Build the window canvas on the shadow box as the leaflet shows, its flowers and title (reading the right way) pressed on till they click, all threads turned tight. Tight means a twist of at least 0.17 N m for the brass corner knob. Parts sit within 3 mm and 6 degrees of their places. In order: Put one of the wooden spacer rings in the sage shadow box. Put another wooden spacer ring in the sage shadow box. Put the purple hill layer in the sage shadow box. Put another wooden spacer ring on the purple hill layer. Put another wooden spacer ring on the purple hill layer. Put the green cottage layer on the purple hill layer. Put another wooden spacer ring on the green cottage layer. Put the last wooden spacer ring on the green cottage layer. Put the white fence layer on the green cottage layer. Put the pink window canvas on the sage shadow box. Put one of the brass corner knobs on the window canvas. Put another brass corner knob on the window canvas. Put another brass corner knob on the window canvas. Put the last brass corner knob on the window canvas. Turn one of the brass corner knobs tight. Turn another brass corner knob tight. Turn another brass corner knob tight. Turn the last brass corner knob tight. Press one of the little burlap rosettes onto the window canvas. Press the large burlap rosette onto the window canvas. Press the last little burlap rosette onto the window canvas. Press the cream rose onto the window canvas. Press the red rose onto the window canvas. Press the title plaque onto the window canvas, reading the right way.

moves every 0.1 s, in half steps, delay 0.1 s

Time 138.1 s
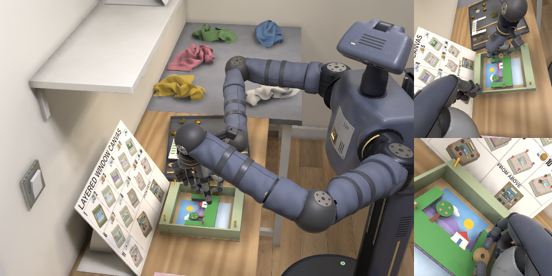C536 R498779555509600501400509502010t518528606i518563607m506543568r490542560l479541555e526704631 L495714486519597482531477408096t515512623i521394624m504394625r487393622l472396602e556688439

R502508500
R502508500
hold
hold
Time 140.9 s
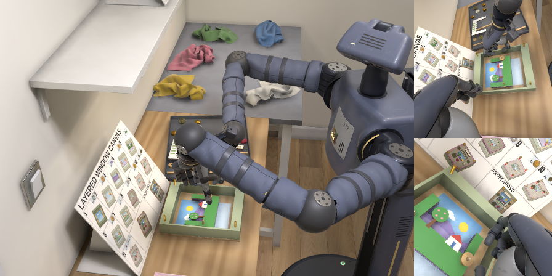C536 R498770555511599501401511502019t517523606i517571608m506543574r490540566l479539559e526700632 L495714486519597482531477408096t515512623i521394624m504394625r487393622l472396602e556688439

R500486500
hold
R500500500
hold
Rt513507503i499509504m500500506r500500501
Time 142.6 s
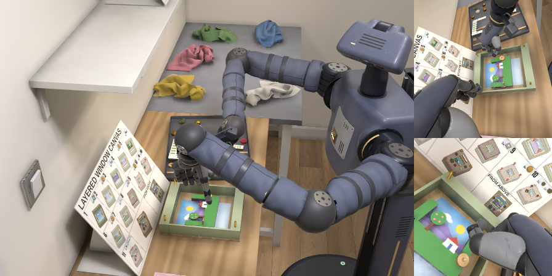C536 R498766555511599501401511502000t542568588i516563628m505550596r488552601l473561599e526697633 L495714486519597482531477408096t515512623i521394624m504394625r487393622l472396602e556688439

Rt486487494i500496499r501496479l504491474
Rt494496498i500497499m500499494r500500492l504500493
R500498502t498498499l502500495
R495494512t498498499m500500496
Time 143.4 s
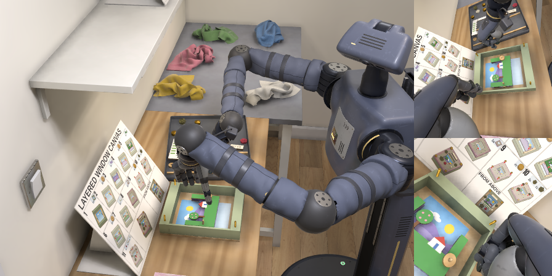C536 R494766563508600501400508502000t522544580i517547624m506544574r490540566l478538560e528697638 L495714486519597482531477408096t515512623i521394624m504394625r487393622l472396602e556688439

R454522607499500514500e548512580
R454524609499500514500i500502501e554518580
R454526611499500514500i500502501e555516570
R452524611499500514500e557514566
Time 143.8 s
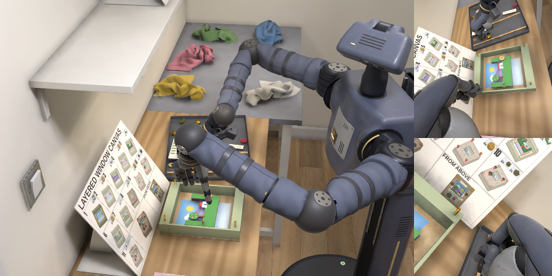C536 R484771585499600501400499502000t521544580i518546624m506544574r490540566l478538560e538699655 L495714486519597482531477408096t515512623i521394624m504394625r487393622l472396602e556688439

R452524609499500514500e554514558
R452526611501500514500e551512546
R454524609501500514500
R454522605499500514500
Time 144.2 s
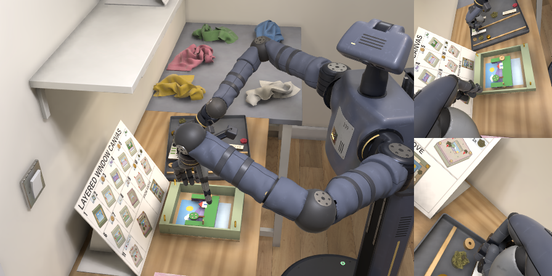C536 R474776609489599501401489501000t521544580i518548625m506544574r490540566l478538560e550702667 L495714486519597482531477408096t515512623i521394624m504394625r487393622l472396602e556688439

R459522599499500514500
R466518580499500510500
R476512554499500508500
R488504527
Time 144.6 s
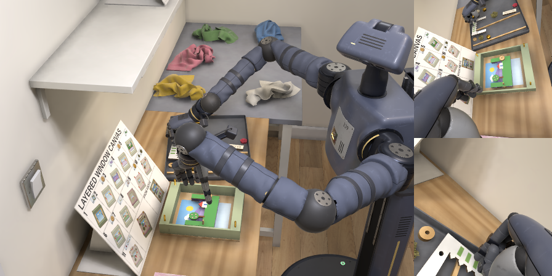C536 R465781628481598500402481501000t521544580i518548625m506544574r490540566l478538560e557705672 L495714486519597482531477408096t515512623i521394624m504394625r487393622l472396602e556688439

hold
hold
hold
R500514498
R498524498
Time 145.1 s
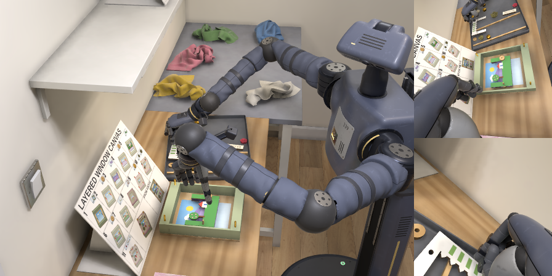C536 R465781630480598500402480501000t521544580i518548625m506544574r490540566l478538560e558706673 L495714486519597482531477408096t515512623i521394624m504394625r487393622l472396602e556688439

R498526498
R500518498e490504493
R502510500e496498498
hold
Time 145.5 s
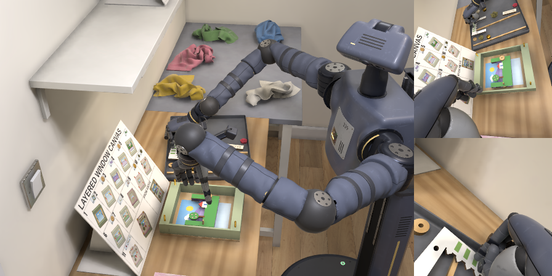C536 R464785630479598500402479501000t521544580i518547624m506544574r490540566l478538560e557707672 L495714486519597482531477408096t515512623i521394624m504394625r487393622l472396602e556688439

R505506508i499500500
R509506515
R510506521
R512506521
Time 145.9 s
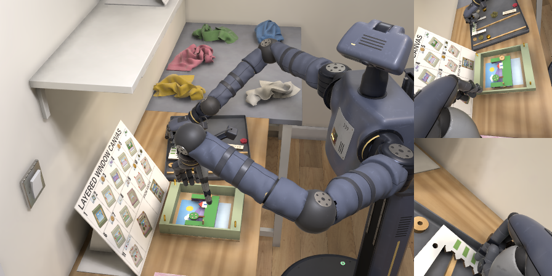C536 R465785631479598500402479501000t521544580i517548625m506544574r490540566l478538560e558707673 L495714486519597482531477408096t515512623i521394624m504394625r487393622l472396602e556689439

R512506521
R511506519
R507506513
R504504506
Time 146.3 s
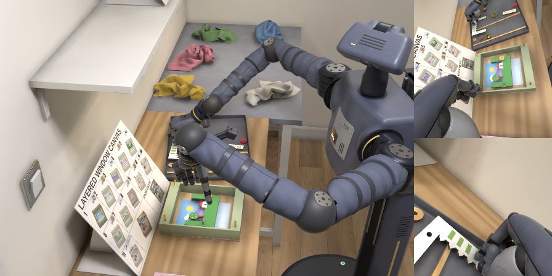C536 R467786635479598500402479501000t521544580i517548625m506544574r490540566l478538560e561707675 L495714486519597482531477408096t515512623i521394624m504394625r487393622l472396602e556689439

R502496504
R502486502
R500472500i500499500
R500464498
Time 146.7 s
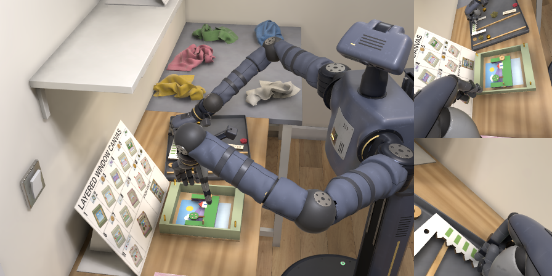C536 R468785636480598500402480501000t521544580i517548625m506544574r490540566l478538560e562706675 L494714486519597482531477408096t515512623i521394624m504394625r487393622l472396602e556689439

R502474500
hold
R498500500i500501500 L500500500
hold
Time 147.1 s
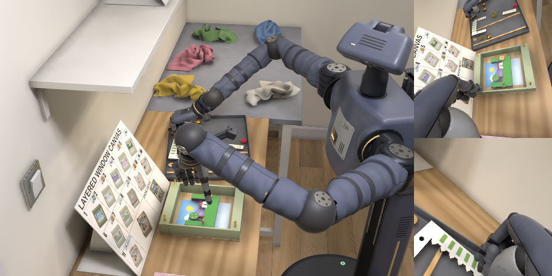C536 R468780636480598500402480501000t521544580i517547624m506544574r490540566l478538560e563705676 L495714486519597482531477408096t515512623i521394624m504394625r487393622l472396602e556689439

R500500498
R502500500t500500508i499509503
Rt498492529i497527504
Rt496467543i498545502
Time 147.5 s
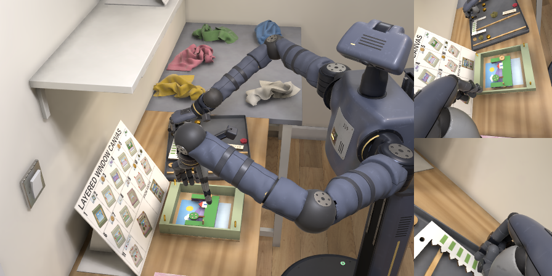C536 R468780635480598500402480501000t521544582i517550625m506544574r490540566l478538560e563705676 L495714486519597482531477408096t515512623i521394624m504394625r487393622l472396602e556689439

Rt495449533i499546497
Rt496455514i500534495l501501500
Rt498473500
Rt499489498
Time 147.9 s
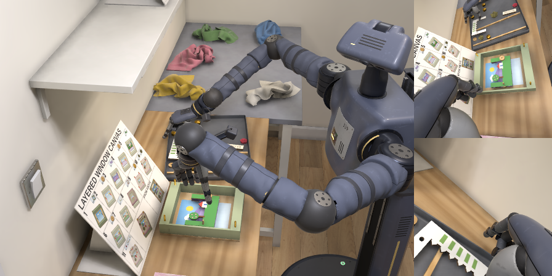C536 R468780636480598500402480501058t515499625i515600626m506544574r490540566l478539560e563705676 L495714486519597482531477408096t515512623i521394624m504394625r487393622l472396602e556689439

hold
R500498500500498500500t500505501i500496501
R498492500500492498500t500505501
R498490498500484498500t500505501i500492502
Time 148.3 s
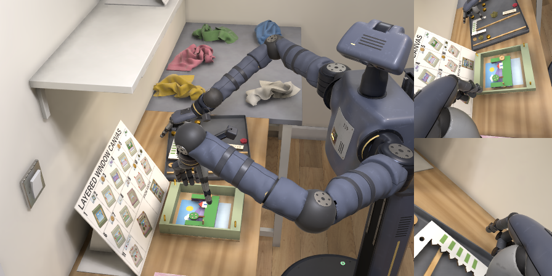C536 R468780636480598500402480501070t515490624i515605624m506544574r490540566l479539560e563705676 L495714486519597482531477408096t515512623i521394624m504394625r487393622l472396602e556689439

R498496496500474496500t500505500i500492501
R498504494500466494500t500505500e488476493 Le500498500
R494506494500462494500t500504500i500496500
R494504496502464494500t500504500i500497500e481484489
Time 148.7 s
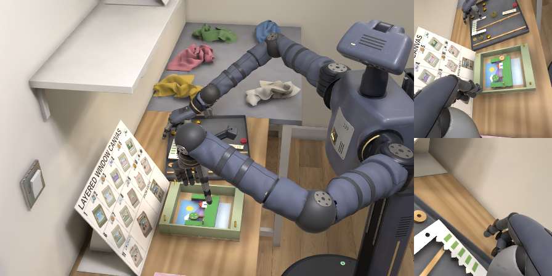C536 R467779635483599497403483483057t515497624i515594626m506544574r490540566l479539560e563702676 L495714486519597482531477408096t515512623i521394624m504394625r487393622l472396602e556688439

R494506496502466494500t500505500i500496500
R496506496502468496500i500497499e488516495
R496506496502468496500t500505497i500497497
R498508496502468494500t500505494i500496493
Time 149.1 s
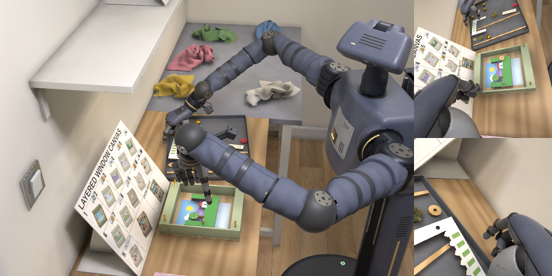C536 R466780633488599495410487459049t515503624i515590626m506544574r490540566l479539560e559700674 L495714486519597482531477408096t515512623i521394624m504394625r487393622l472396602e556688439

R493506491504456494500t500504493i500496493e485544487
R493510487507442492500t500503494i500496492e470552476
R493516485507432492500t500505491i500496493
R491514485508428495500t500506491i500496492
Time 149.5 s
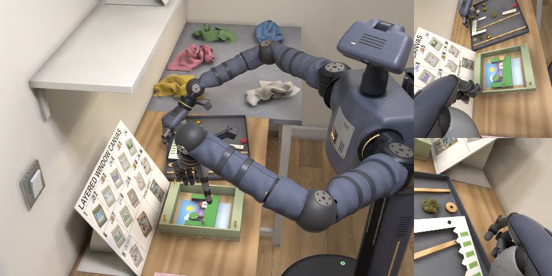C536 R465782632495600496426493433040t515509617i515584617m506544574r490540566l479539560e556709671 L495714486519597482531477408096t515512623i521394624m504394625r487393622l472396602e556688439

R493512487508436495500t501505492i501496493
R495508490506452496500t501505495i501496495
R498506494504470498500t501504497i501495498
R500502498t500504499i500495500
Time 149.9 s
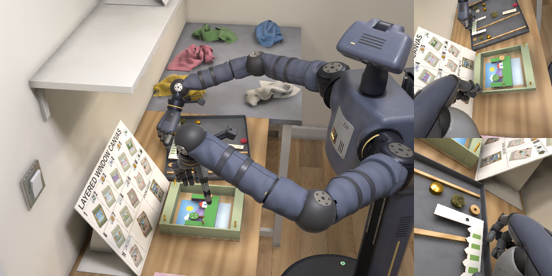C536 R464785630500600499463499407030t516516607i516578608m506544574r490540566l479539560e545715661 L494714486519597482531477408096t515512623i521394624m504394625r487393622l472396602e556688439

R500500500502496500500t500505500i500495500
Rt501504500i501495500
Rt501503500i501495500
Ri501495500
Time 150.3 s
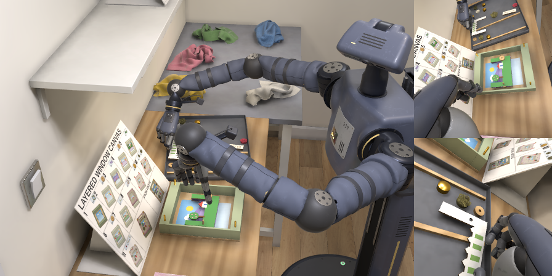C536 R464785629500600500469500405022t516521606i517572607m506544574r490540566l479539560e543716659 L495714486519597482531477408096t515512623i521394624m504394625r487393622l472396602e556688439

Rt500501500i500495500
Rt500503500i500495500
Rt500504500i500495500
Rt501504500i501495500
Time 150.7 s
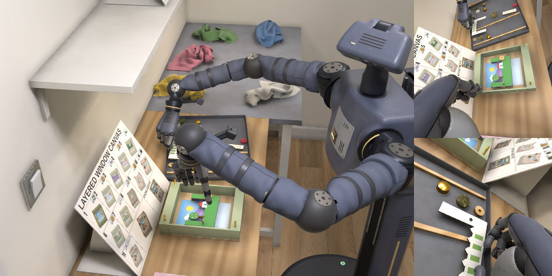C536 R464785629500600500469500405016t517523606i517566608m506543574r490540566l479539560e543716659 L495714486519597482531477408096t515512623i521394624m504394625r487393622l472396602e556688439

Rt501504500i501495500
Rt501504500i501495500
Rt500504500i500495500
Rt500504500
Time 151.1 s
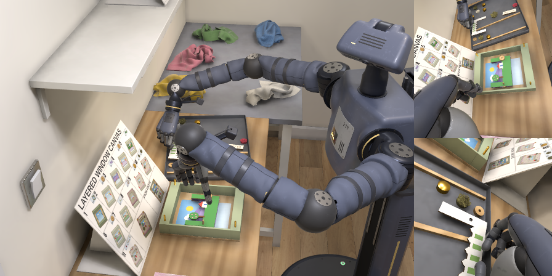C536 R464785629500600500469500405008t518529607i519560608m506543574r490540566l479539560e543716659 L495714486519597482531477408096t515512623i521394624m504394625r487393622l472396602e556688439

Rt500504500
Rt500504500
Rt500504500
Rt500502500
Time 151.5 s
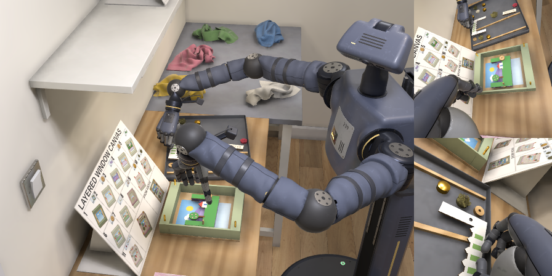C536 R464785629500600500469500405002t518534607i518557608m506543574r490540566l479539560e543716659 L495714486519597482531477408096t515512623i521394624m504394625r487393622l472396602e556688439

Rt500502498i501496498m500500499r500500499l500500499
Rt500502500i500499500m500500501r501500500l501500500
Rt500503498i500497498m500500499r500500499l500500499
Rt500501501i500502501m500500501r500500501l500500501
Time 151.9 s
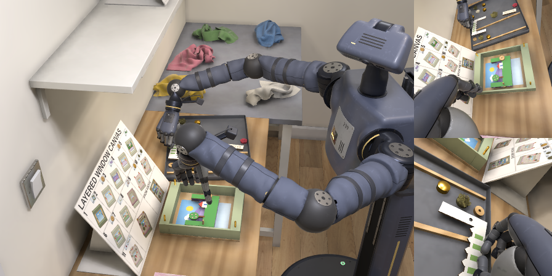C536 R464785629500600500469500405000t518537606i519555607m506543574r490540566l479539559e543716659 L495714486519597482531477408096t515512623i521394624m504394625r487393622l472396602e556688439

Ri500502501
hold
hold
R502512502
R502524502
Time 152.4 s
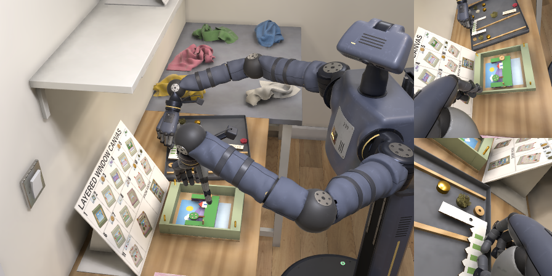C536 R464785629500600500469500405000t518538607i519557608m506543575r490540566l478539560e543716659 L495714486519597482531477408096t515512623i521394624m504394625r487393622l472396602e556688439

R500526502
R500518500
R500510500500502500500
R504508502i499501501
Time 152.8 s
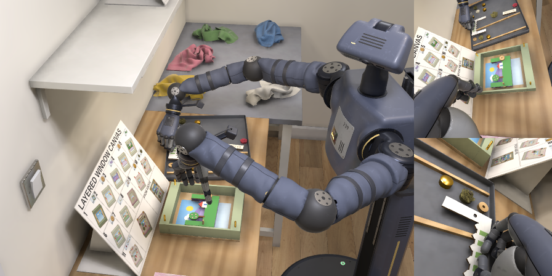C536 R464789629500600500469500405000t518538607i519556607m506543575r490540566l478539560e543718657 L495714486519597482531477408096t515512623i521394624m504394625r487393622l472396602e556688439

R509508511
R517508517i499501502
R522508524e516492521
R524508524
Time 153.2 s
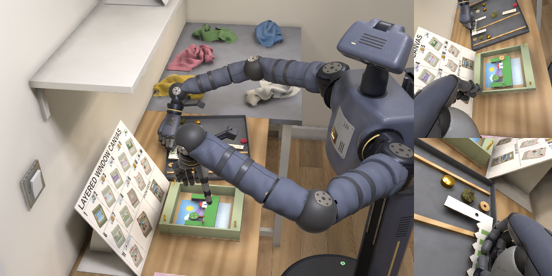C536 R465790631500600500468500405000t518537607i519556607m506543575r490540566l478539560e544718659 L495714486519597482531477408096t515512623i521394624m504394625r487393622l472396602e556688439

R524508526
R522508522
R515508515
Ri500501502
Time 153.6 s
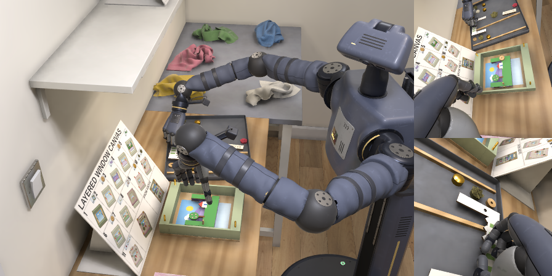C536 R470790635500600500468500405000t518537607i519557608m506543575r490540566l478539560e548716664 L495714486519597482531477408096t515512623i521394624m504394625r487393622l472396602e556688439

R502496502
R500486502
R500472500
R500466500i500500499
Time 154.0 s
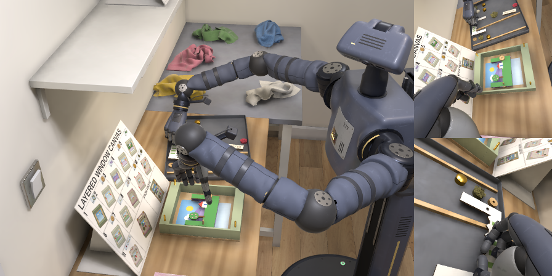C536 R470789636500600500468500405000t518537607i519557609m506543575r490540566l478539560e549716664 L495714486519597482531477408096t515512623i521394624m504394625r487393622l472396602e556688439

R500476500
Ri500499499
hold
R500500500
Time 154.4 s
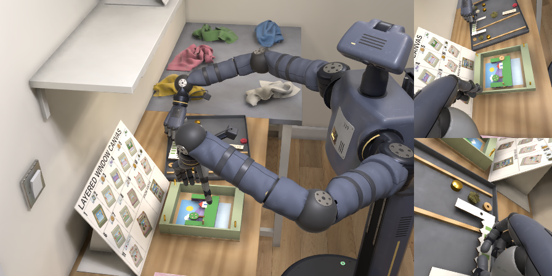C536 R470784636500600500468500405000t518537607i519557608m506543575r490540566l478539560e550714665 L495714486519597482531477408096t515512623i521394624m504394625r487393622l472396602e556688439

R502498498t500496500i500504500
R505492492498496500500t499487500i498512500
R509488483498494500500i498512499
R517494459496488502500 L500500500
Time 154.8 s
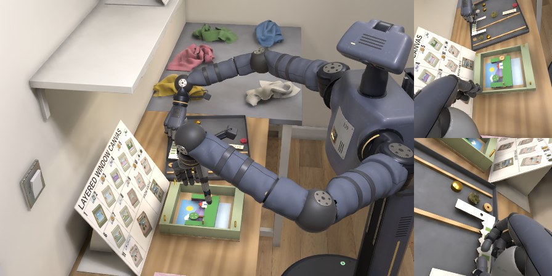C536 R471784635500600500469500405004t518533607i518561608m506543575r490540566l478539560e550714666 L495714486519597482531477408096t515512623i521394624m504394625r487393622l472396602e556688439

R525502436494482502500e498498500
R530508422492478501500i500501500
R530508420492478501500
R525508436494480502500
